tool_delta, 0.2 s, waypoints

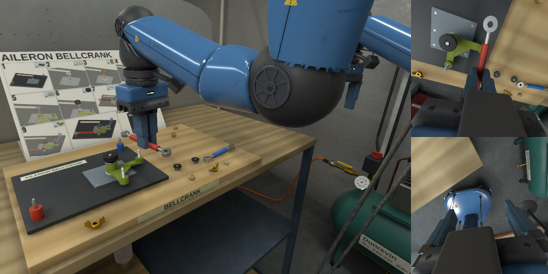R 386 177 706, 0 100 0, 94 0 35, 94. L -124 208 495, 0 100 0, 66 0 75, 11. Camera 308, 1 37 93, 100 -2 0

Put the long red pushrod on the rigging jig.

L492463501500500451489
